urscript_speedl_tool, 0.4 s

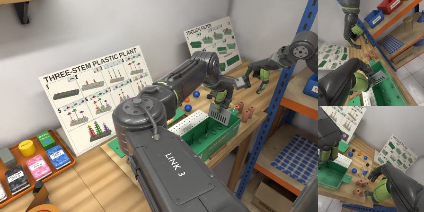R 354 432 698, 0 100 0, -54 0 84, 32, tips 15 23 125, 24 71 125, 6 70 126, -10 40 66, -22 39 59. L 211 455 596, 1 100 -2, -74 -1 -68, 0, tips 15 -41 124, 24 -55 125, 7 -55 125, -10 -43 56, -22 -42 51. Base. Camera 614, 0 60 80, 100 0 0

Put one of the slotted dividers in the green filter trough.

speedl(in_tool([0.003, 0.001, -0.001, 0.00, 0.00, 0.00]), a=5) # right
rq_move(168) # right
set_thumb([0.000, 0.000, 0.000]) # right
set_index([0.000, 0.000, 0.000]) # right
set_middle([0.000, 0.000, 0.000]) # right
set_ring([0.000, 0.000, 0.000]) # right
set_little([0.000, 0.000, 0.000]) # right
speedl(in_tool([0.002, -0.008, 0.015, 0.00, 0.00, 0.00]), a=5) # left
rq_move(255) # left
set_thumb([0.000, 0.000, 0.000]) # left
set_index([0.000, 0.000, 0.000]) # left
set_middle([0.000, 0.000, 0.000]) # left
set_ring([0.000, 0.000, 0.000]) # left
set_little([0.000, 0.000, 0.000]) # left
set_base([0.000, 0.000, 0.000])
